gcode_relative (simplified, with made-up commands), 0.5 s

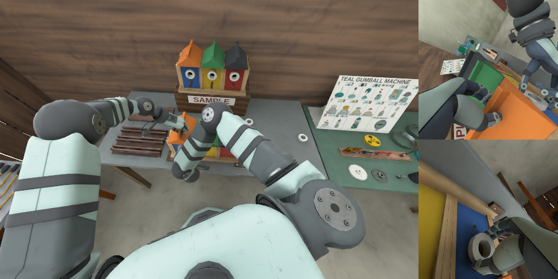R 479 -19 881, 94 -31 -12, 12 65 -75, 45, tips 8 13 105, 19 69 106, 3 72 107, -9 32 70. L 520 -31 978, 16 -9 -98, 43 90 -1, 17, tips 12 -25 104, 19 -55 105, 5 -54 105, -9 -35 50. Base. Camera 114 -25 1519, 50 -19 -85, -35 -94 0

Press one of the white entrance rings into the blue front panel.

T1 G91 G1 X4.7 Y0.8 Z-3.3 A-2.6 B-6.2 C-5.5 S30.0
T2 G91 G1 X0.1 Y0.4 Z0.0 A0.0 B0.0 C0.0 S1.9
